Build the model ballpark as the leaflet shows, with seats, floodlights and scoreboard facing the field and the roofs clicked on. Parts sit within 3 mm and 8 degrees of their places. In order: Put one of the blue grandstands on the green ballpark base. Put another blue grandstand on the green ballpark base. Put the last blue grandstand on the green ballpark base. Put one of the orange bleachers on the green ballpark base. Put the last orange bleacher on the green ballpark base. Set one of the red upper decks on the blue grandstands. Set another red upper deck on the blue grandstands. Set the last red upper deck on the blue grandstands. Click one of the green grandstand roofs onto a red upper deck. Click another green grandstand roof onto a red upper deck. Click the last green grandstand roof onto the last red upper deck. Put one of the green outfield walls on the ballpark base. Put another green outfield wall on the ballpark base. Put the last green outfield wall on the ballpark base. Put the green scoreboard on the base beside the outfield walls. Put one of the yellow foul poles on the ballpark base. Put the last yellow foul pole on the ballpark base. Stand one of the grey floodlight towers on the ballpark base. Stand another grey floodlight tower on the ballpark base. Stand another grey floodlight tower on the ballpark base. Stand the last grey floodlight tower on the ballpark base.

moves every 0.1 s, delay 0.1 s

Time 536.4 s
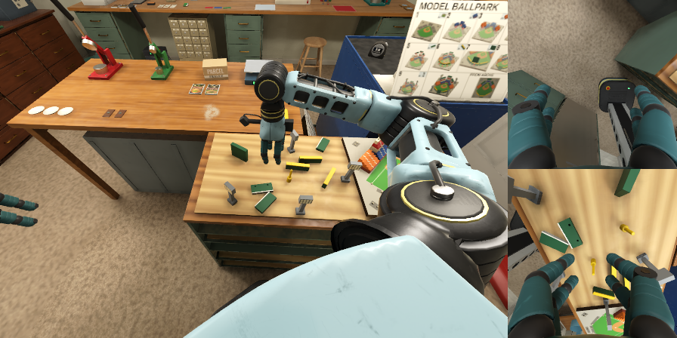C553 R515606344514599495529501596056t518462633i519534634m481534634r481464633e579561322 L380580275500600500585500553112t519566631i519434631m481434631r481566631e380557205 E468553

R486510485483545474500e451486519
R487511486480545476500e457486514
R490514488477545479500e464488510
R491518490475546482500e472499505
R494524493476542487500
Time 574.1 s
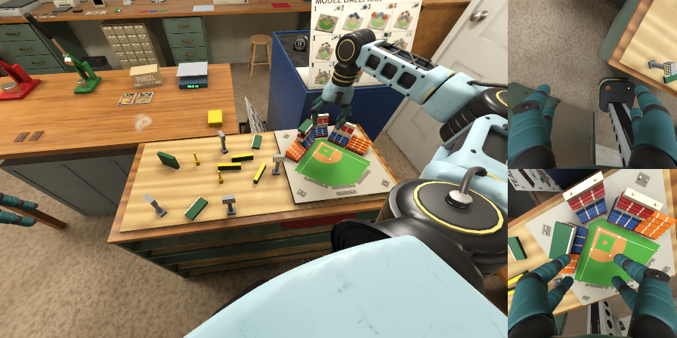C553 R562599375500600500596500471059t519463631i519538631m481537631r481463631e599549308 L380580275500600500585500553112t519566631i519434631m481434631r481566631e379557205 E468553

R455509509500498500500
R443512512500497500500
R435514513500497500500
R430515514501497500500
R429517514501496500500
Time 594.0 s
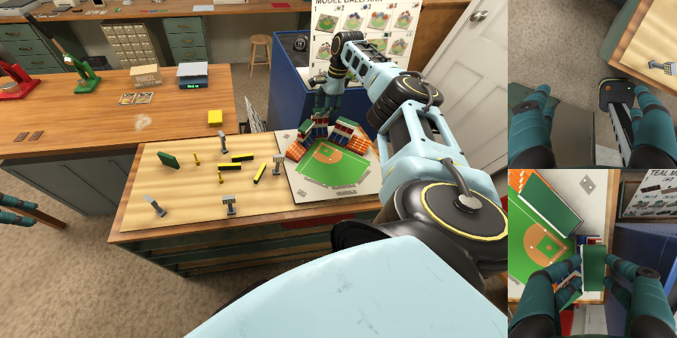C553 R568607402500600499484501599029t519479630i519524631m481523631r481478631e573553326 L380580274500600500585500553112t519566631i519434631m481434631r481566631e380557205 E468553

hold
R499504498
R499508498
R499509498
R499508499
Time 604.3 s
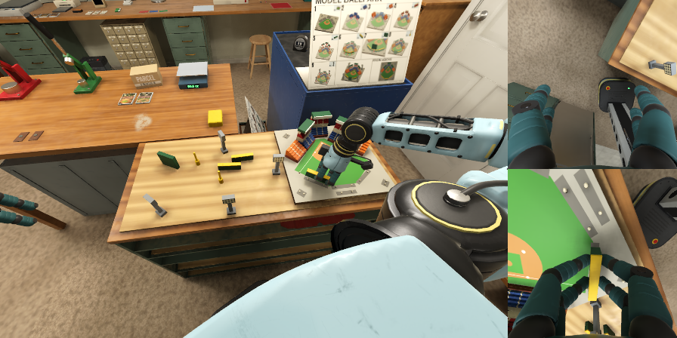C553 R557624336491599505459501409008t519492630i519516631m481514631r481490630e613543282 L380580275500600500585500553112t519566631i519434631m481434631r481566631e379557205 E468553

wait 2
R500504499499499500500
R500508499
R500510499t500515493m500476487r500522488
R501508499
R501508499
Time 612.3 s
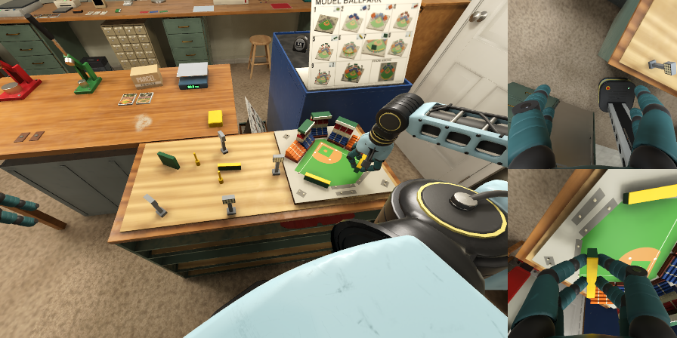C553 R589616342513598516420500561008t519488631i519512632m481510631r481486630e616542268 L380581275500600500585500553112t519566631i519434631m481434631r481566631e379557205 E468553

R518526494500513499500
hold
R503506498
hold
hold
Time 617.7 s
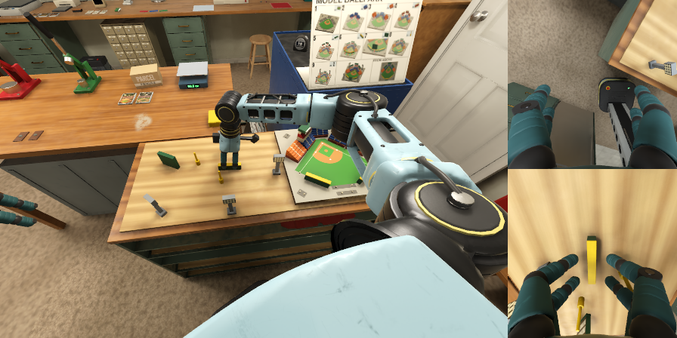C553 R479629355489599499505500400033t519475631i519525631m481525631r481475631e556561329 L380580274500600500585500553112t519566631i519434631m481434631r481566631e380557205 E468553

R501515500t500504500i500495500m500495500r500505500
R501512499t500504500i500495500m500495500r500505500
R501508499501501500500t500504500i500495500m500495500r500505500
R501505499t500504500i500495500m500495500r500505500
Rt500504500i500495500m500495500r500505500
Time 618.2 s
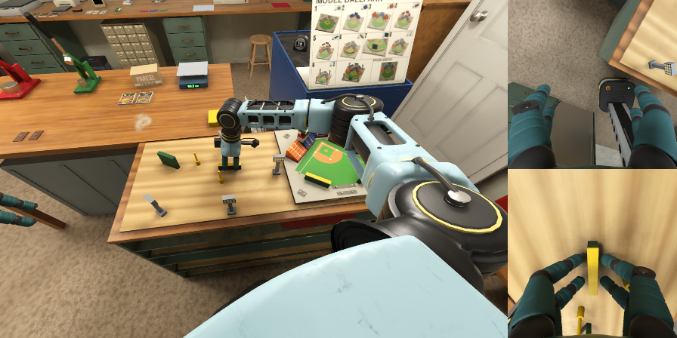C553 R479633355489599499505500400022t519480631i519519631m481519631r481481631e555563329 L380580274500600500585500553112t519566631i519434631m481434631r481566631e380557205 E468553

R500501499500500500500t500504500i500495500m500495500r500505500
Rt500504500i500495500m500495500r500505500
Rt500504500i500495500m500495500r500505500
R501499499t500504500i500495500m500499500r500499500
Rt500502499i500495498m500495498r500505498
Rt500508496i500486493m500485493r500515493
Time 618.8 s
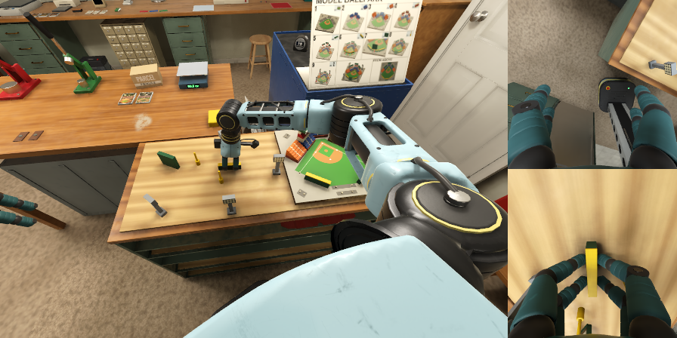C553 R479634355489599500505500400011t519486631i519513632m481514632r481486632e555563329 L380580274500600500585500553112t519566631i519434631m481434631r481566631e380557205 E468553

Rt500514493i500478488m500477488r500524488
Rt500516493i500476487m500475487r500526487
hold
hold
R502486499500504500500r500524487e500491502
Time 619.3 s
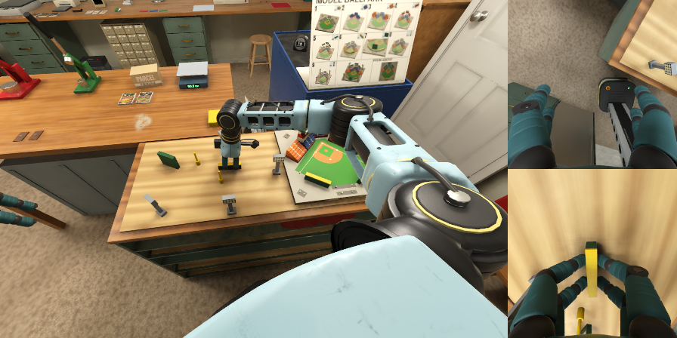C553 R479634355489599500505500400008t519487630i519511630m481512631r481488631e555563329 L380580274500600500585500553112t519566631i519434631m481434631r481566631e380557205 E468553

R504471499500509500500
R512455497500519500500
R521447494500529500500
R534448491500538500500
R545454489500544500500
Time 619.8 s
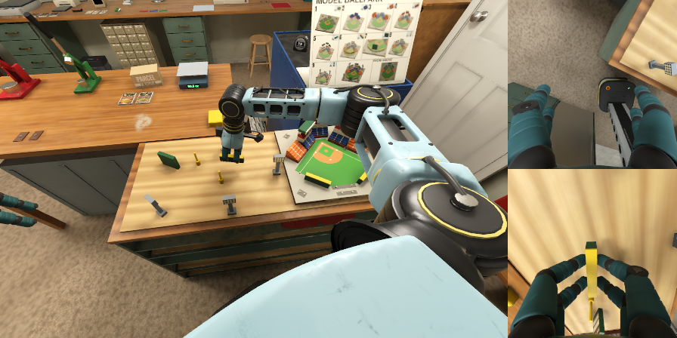C553 R483620354489599502481500402008t519487630i519511630m481512631r481488630e560558329 L380580274500600500585500553112t519566631i519434631m481434631r481566631e380557205 E468553

R553464487499549500500
R556472486499551500500
R558480485499553499500
R558485485499554499500
R558490485499554499500
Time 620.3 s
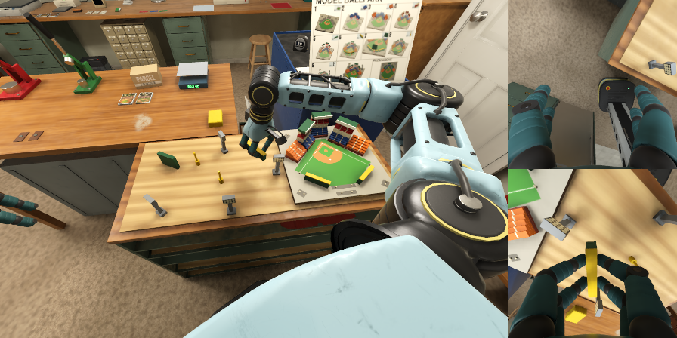C553 R504606349493599509422500437008t519487630i519511630m481512631r481488630e580553323 L380580274500600500585500553112t519566631i519434631m481434631r481566631e380557205 E468553

R558493485499555500500
R558496486499555500500
R558497486499555500500
R558499486499555499500
R559501485499555499500
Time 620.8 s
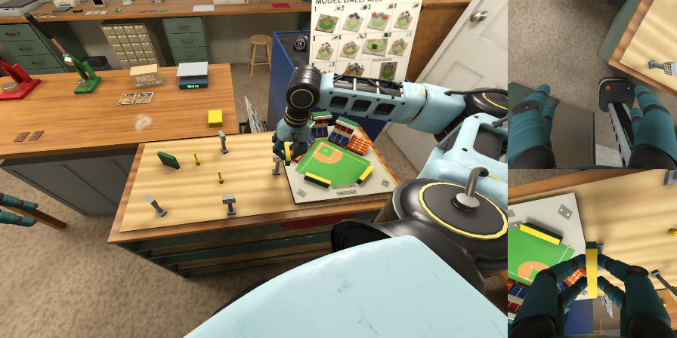C553 R528604344500599511401499510008t519487630i519511630m481512631r481488630e597549310 L380580275500600500585500553112t519566631i519434631m481434631r481566631e380557205 E468553

R560502485499555500500e530492458
R561503485499554500500e528494454
R562505484500553500500e525496451
R563508484500551499500e521493450
R564513483500549499500e517494450
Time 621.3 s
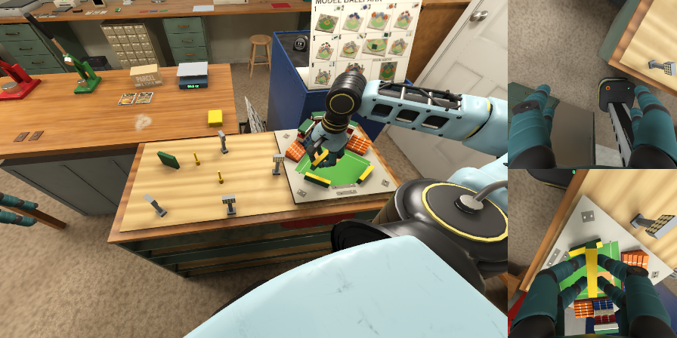C553 R555606337508599507442499581008t519487630i519511630m481512631r481488630e612546287 L380580275500600500585500553112t519566631i519434631m481434631r481566631e379557205 E468553

R563519484499545499500
R552529486499537500500
R539538490500528500500
R523541494500517499500
R511536497
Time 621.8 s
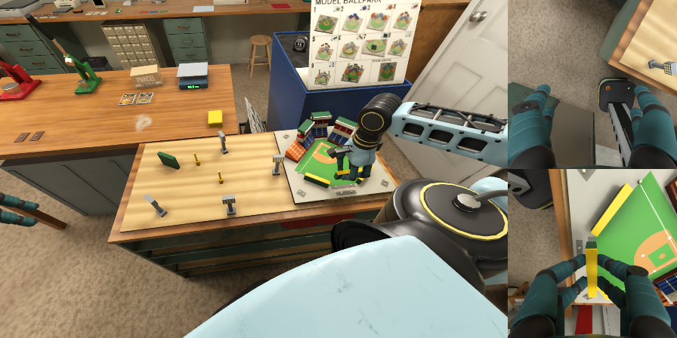C553 R574617333510600502486500599008t519487630i519511630m481512631r481488630e615544274 L380581275500600500585500553112t519566631i519434631m481434631r481566631e379557205 E468553

R503524498
hold
hold
hold
hold
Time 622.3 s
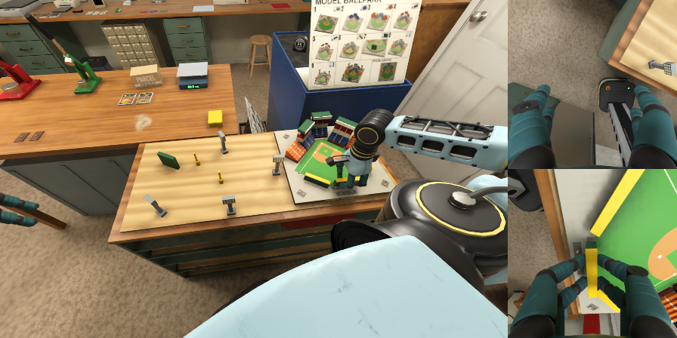C553 R576625332511599501491500600008t519487630i519511630m481512631r481488630e615543276 L380581275500600500585500553112t519566631i519434631m481434631r481566631e379557205 E468553

hold
R500504500501498500500
R499508500501497500500
R499510500
R499509499
R500508499
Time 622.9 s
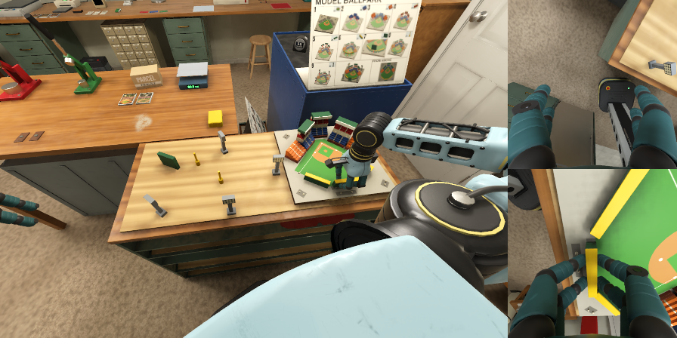C553 R576628333511599502488499599008t519487630i519511630m481512631r481488630e615544277 L380581275500600500585500553112t519566631i519434631m481434631r481566631e379557205 E468553

R501507499
R501505499
R500504499
hold
hold
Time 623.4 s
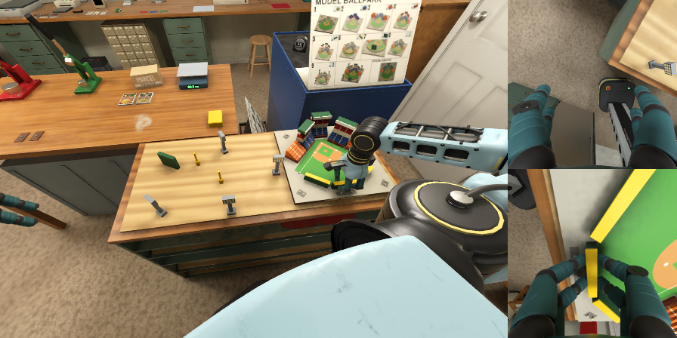C553 R576630333511599502488499599008t519487630i519511630m481512630r481488630e614544278 L380581275500600500585500553112t519566631i519434631m481434631r481566631e379557205 E468553

R500499499t500511495i500482491m500482491r500519491
R500498499t500504499i500494498m500494498r500507498
R500497499t500499500i500501500m500501500r500499500
R500494499t500497500i500503500m500503500r500497500
R497483499500501501500t500495500i500505500m500505500r500495500e502501493
R492471500500501502500t500486500i500515499m500515499r500486499e501503493
R477461503500502503500t500488501i500514500m500513500r500487500e500506501
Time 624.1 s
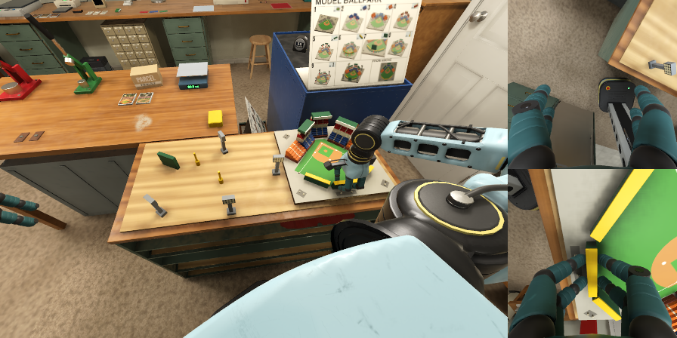C553 R576628333510599502488499599014t519484630i519515631m481515631r481485631e615544277 L380581275500600500585500553112t519566631i519434631m481434631r481566631e379557205 E468553

R461458506500503504500i500510500r500491500
R444462509499505506500t500498500m500504500
R433469511499506507500
R426476512499506508500
R423482512499507509500
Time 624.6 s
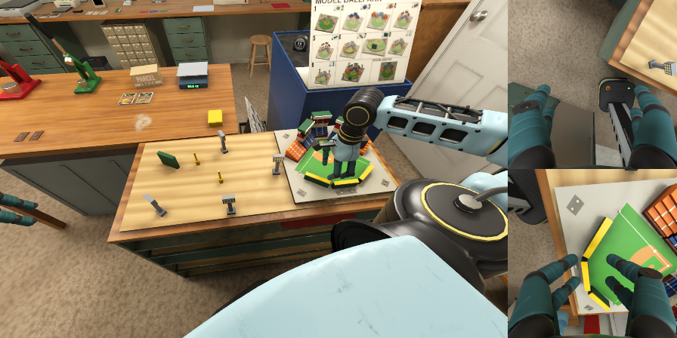C553 R559612336504600501494499600038t519473631i519527631m481528631r481473631e613546284 L380580275500600500585500553112t519566631i519434631m481434631r481566631e379557206 E468553

R422486512500508510500
R421489512500508510500
R421492511501508511500
R420494511501508511500
R420497511501509512500e456503543
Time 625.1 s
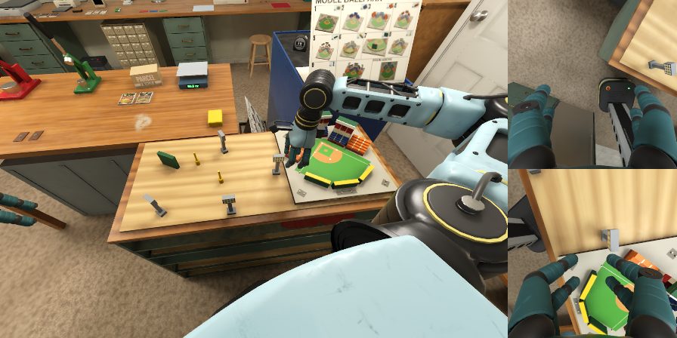C553 R527607341492600501504499600038t519473631i519527631m481528631r481473631e600549307 L380580275500600500585500553112t519566631i519434631m481434631r481566631e380557205 E468553

R420498512501509512500
R421499512502509512500
R420499511503509512500
R420500511503509512500
R420500511503509512500
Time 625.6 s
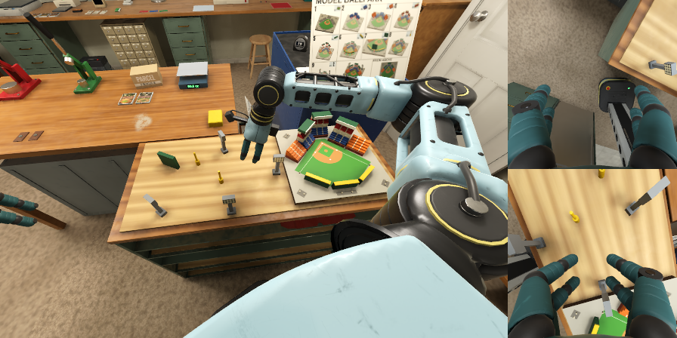C553 R491606347476597505518500598038t519473631i519527631m481528631r481473631e576551325 L380580274500600500585500553112t519566631i519434631m481434631r481566631e380557205 E468553

R421501511503509512500
R421501511503508512500e439505514
R421502512504508511500
R420503512504508510500
R421505512504507510500
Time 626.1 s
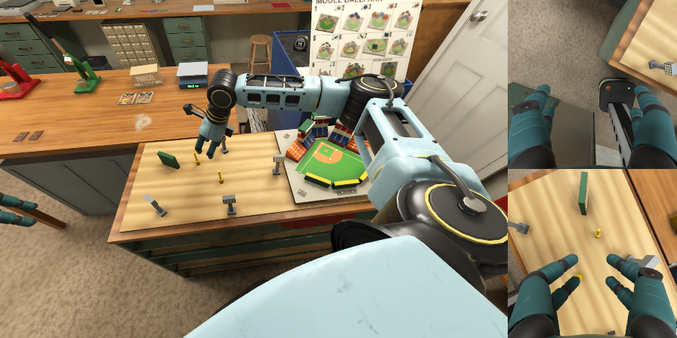C553 R461606352465593510529501596038t519473631i519527631m481528631r481473631e556553330 L380580274500600500585500553112t519566631i519434631m481434631r481566631e380557205 E468553

R421507511504506509500
R426510510504506508500
R434514509503505507500
R453520506503504505500
R472524503
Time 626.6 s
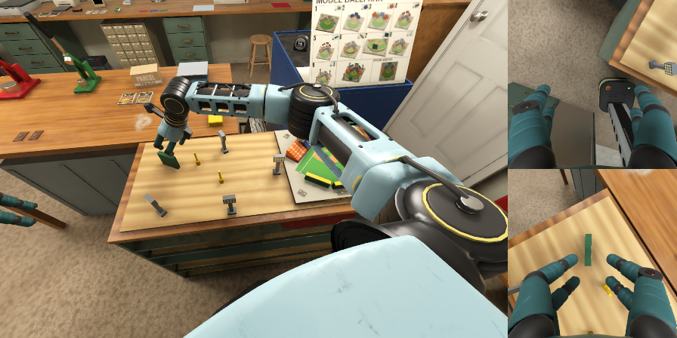C553 R430610357456588517537501593038t519473631i519527631m481528631r481473631e528557327 L380580274500600500585500553112t519566631i519434631m481434631r481566631e380557205 E468553

R488520501
hold
R500505500
hold
hold
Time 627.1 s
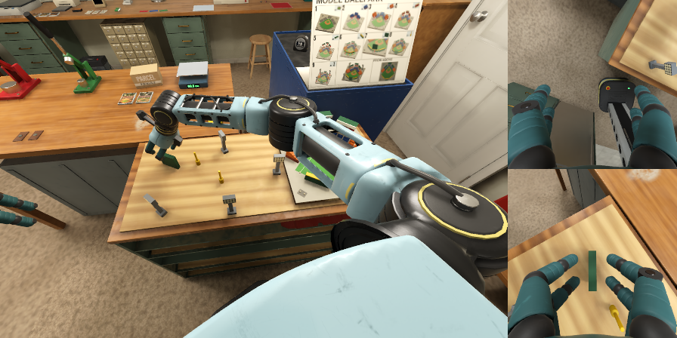C553 R422617358455587519539500592038t519473631i519527631m481528631r481473631e520561324 L380580274500600500585500553112t519566631i519434631m481434631r481566631e380557205 E468553

hold
R501507499500500501500t500504500i500495500m500495500r500504500
R502515499500499501500e497504498
R502521499t500504500r500504500
R502521499t500504500i500495500m500496500r500504500
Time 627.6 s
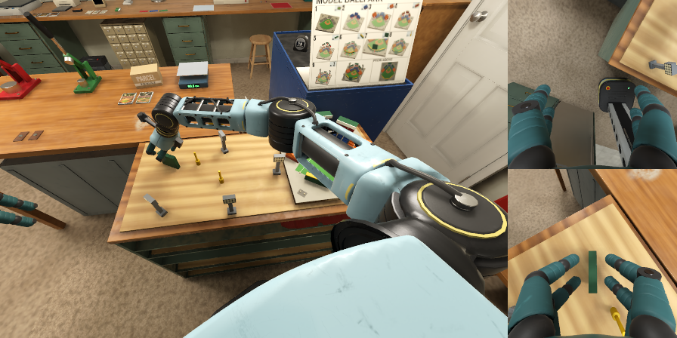C553 R422619359454587519539500592033t519476631i519524631m481525631r481475631e520562324 L380580274500600500585500553112t519566631i519434631m481434631r481566631e380557205 E468553

R502518499t500504500i500496500m500496500r500504500
R502513499t500504500i500496500m500496500r500504500
R502507499t500504500i500496500m500496500r500504500
Rt500504500i500496500m500496500r500504500
Rt500504500i500496500m500496500r500504500
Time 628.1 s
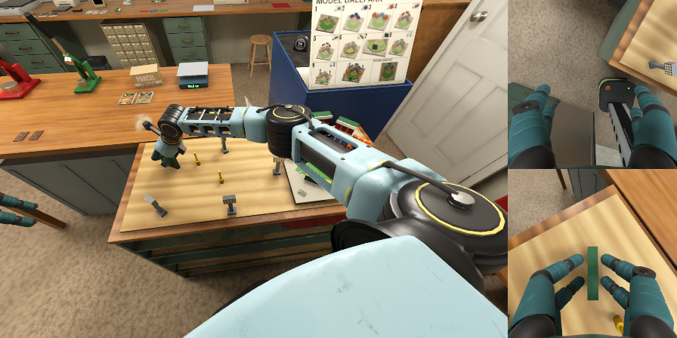C553 R422626358454587519538500592021t519481631i519519631m481519631r481481631e519564323 L380580274500600500585500553112t519566631i519434631m481434631r481566631e380557205 E468553

R501500499t500504500i500496500m500496500r500504500
Rt500504500i500496500m500496500r500504500
Rt500504500i500496500m500496500r500504500
Rt500502500i500501500m500496500r500499500
Rt500504498i500491497m500492497r500508497
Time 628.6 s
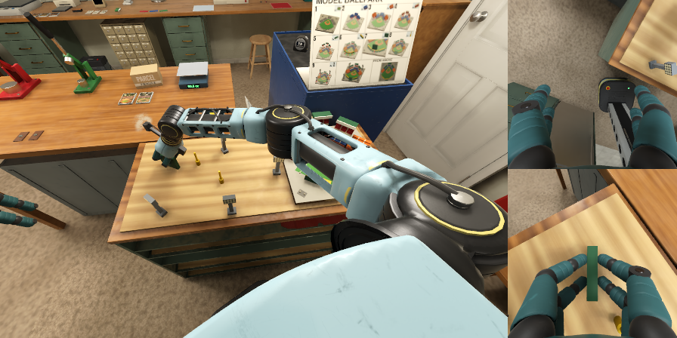C553 R422627358454587519538500592012t519486631i519514631m481514631r481486631e519565322 L380580274500600500585500553112t519566631i519434631m481434631r481566631e380557205 E468553

Rt500510495i500482491m500483492r500517492
Rt500515492i500474486m500477487r500525487
Ri500476487m500478488
Ri500477488m500479489r500523488
hold
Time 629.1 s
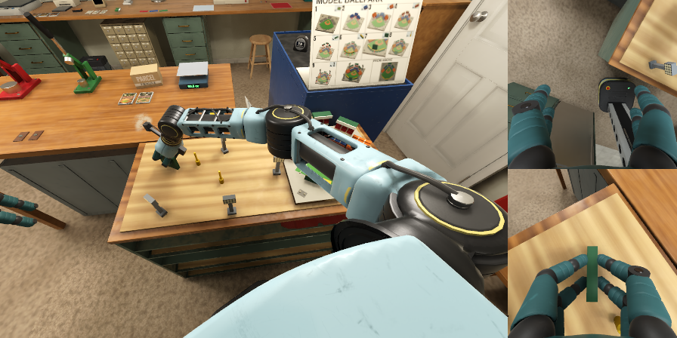C553 R422627358454587519538500592008t519488630i519512630m481512630r481487630e519565322 L380580274500600500585500553112t519566631i519434631m481434631r481566631e380557205 E468553

R502499500
R503498500
hold
hold
R502499499
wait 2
R505485498
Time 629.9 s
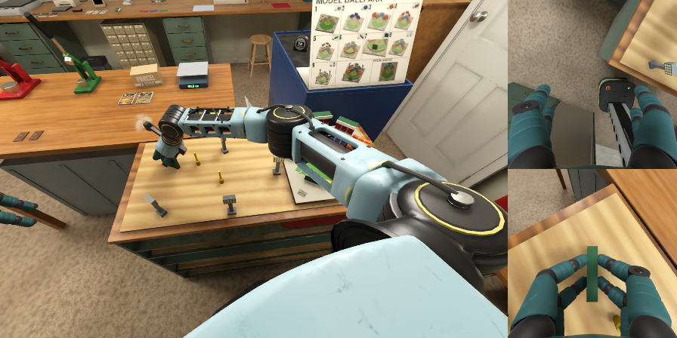C553 R422626358454587519538500592008t519488629i519512630m481512630r481487630e519565323 L380580274500600500585500553112t519566631i519434631m481434631r481566631e380557205 E468553

R512471497500499500500
R529461494500497500500
R548459491500496500500
R565464488500495500500e570483519
R575471485500494500500e576485513
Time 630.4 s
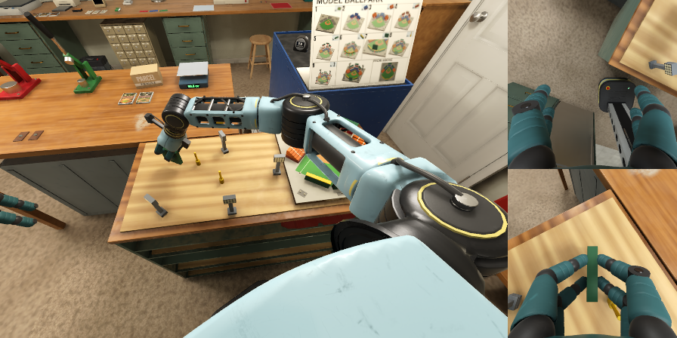C553 R430616357453586518536500593008t519488629i519512630m481512630r481487630e530560328 L380580274500600500585500553112t519566631i519434631m481434631r481566631e380557205 E468553

R580479484499492499500e580488504
R582485483499492499500e581492495
R583489482499491499500e579491487
R583492482499491499500
R583494482499490499500
